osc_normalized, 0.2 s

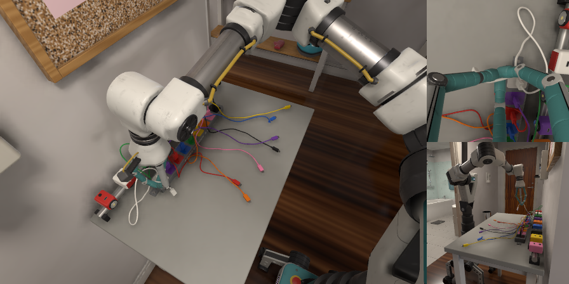R 563 22 138, 11 5 -99, 91 -42 8, 0, tips 0 -3 199, 5 1 201, -1 4 201. Base. Camera 277 201 681, 32 -53 -79, -88 -47 -4

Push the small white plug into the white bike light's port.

[-0.161, -0.006, -0.057, 0.010, 0.041, 0.000, 0.49, 0.000, 0.000, 0.000, 0.000, 0.000, 0.000, 0.000, 0.000, 0.000, 0.000, 0.000, 0.000]
